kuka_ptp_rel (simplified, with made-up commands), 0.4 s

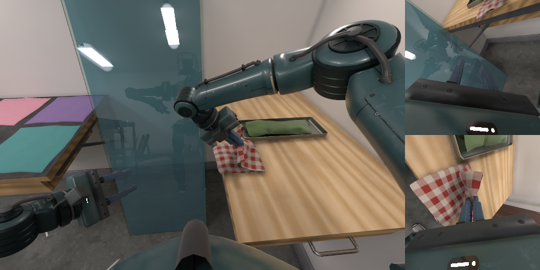R joints 107 3 -122 82 99 -106 71, 464 -129 900, -1 -71 -70, 0 -70 71, 5. L joints 41 91 -80 144 -19 -18 34, 359 189 870, 69 -59 -42, -67 -27 -69, 37. Torso joints 316. Base. Head -2 42. Camera 113 -3 1251, 74 -3 -67, -4 -100 0

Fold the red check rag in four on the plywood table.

R: PTP_REL {A1 -2.20, A2 -4.28, A3 -1.68, A4 -4.24, A5 -0.21, A6 -2.03, A7 0.03}
R: GRIP(4.6)
L: PTP_REL {A1 0.05, A2 0.05, A3 0.05, A4 0.05, A5 0.23, A6 0.02, A7 -0.15}
